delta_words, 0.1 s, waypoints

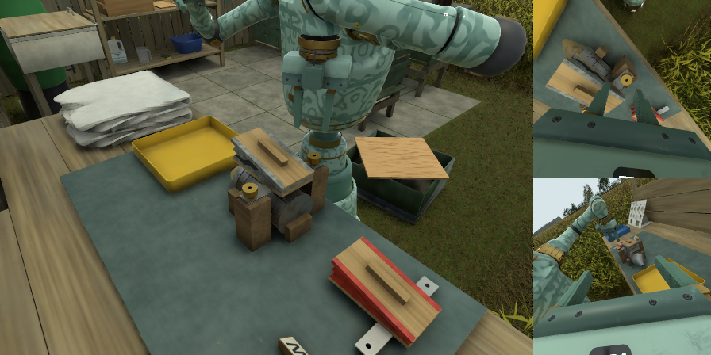R -164 161 975, 39 21 -90, -92 13 -37, 110. L 85 294 558, -1 100 -6, 96 -1 -30, 42. Base. Camera 1397, 0 61 79, 100 0 0

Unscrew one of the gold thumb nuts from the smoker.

R left 1 L right 11 down 10 near 4 tipaway 3 cw 2 B499500500
